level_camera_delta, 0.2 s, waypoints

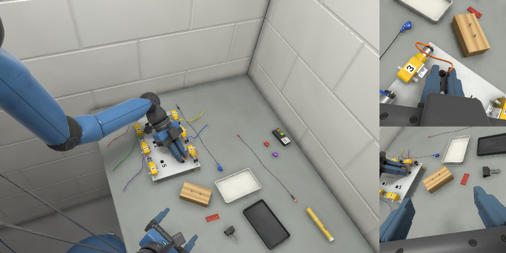R 33 821 283, 44 55 71, 76 20 -62, 94. L 41 923 574, 53 67 -51, -66 -4 -75, 13. Base. Camera 983, 6 79 61, 100 -8 0

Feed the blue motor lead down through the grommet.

R500500500 L496497503501500501509 B500500500
